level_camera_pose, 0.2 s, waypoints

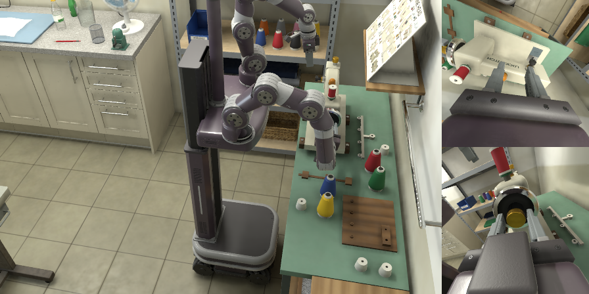R 402 1203 1444, 21 -1 98, 97 15 -21, 47. L 346 1042 1700, 14 99 1, 5 -2 100, 43. Base. Camera 1418, -3 67 74, 100 4 0
R601801611521499598597515479047 L586760675514599501505498600043 B500500500

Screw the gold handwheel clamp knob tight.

R601801611521499598593469480047
